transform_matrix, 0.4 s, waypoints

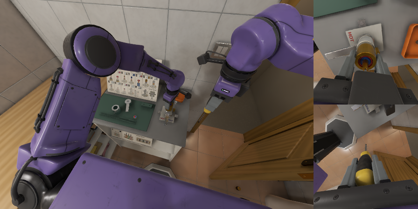R 377 -118 357, 0 0 -100, 94 -33 0, 30. L 508 32 122, 0 1 -100, 92 -39 0, 45. Base. Head 14 54. Camera 121 17 653, 56 14 -81, 25 -97 0
right matrix: 0.331 0.944 -0.002 0.377 0.944 -0.331 -0.001 -0.118 -0.002 -0.002 -1.000 0.357; gripper: 0.030
left matrix: 0.394 0.919 0.002 0.508 0.919 -0.394 0.005 0.032 0.006 0.000 -1.000 0.122; gripper: 0.045
base: 0.000 0.000 0.000
head: 0.248 0.951

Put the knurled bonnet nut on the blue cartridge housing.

right matrix: 0.331 0.944 -0.002 0.377 0.944 -0.331 -0.003 -0.117 -0.003 -0.001 -1.000 0.358; gripper: 0.020
left matrix: 1.000 0.005 -0.001 0.508 0.005 -1.000 0.001 0.032 -0.001 -0.001 -1.000 0.120; gripper: 0.035
head: 0.246 0.950
